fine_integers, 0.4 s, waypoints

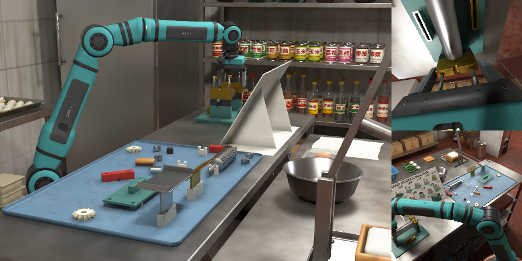R 618 589 138, -3 21 -98, -99 -13 0, 96. Base. Camera 1487 -1485 495, -44 87 -25, 89 45 0
61787,58940,13773,-22462,19803,2357,9576,0,0,0

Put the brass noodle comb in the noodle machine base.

61771,58881,17083,-22493,19795,2343,9576,1,-3,-1
